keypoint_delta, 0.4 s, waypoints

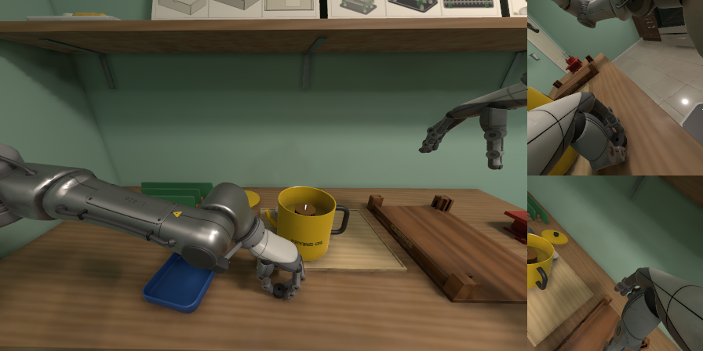R 433 120 381, 0 100 0, -24 0 97, 104, tips 9 -10 133, 25 112 135, 7 113 135, -11 113 131. L 36 392 255, 0 100 1, -100 0 2, 21, tips 15 -29 135, 26 -66 136, 6 -66 135, -11 -46 60. Base. Head -14 24. Camera 411, 0 41 91, 100 0 0

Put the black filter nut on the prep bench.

R500500500500500501500501501 L500500501489501499511501499t499505499i500492500m500493500r500501502 E499501
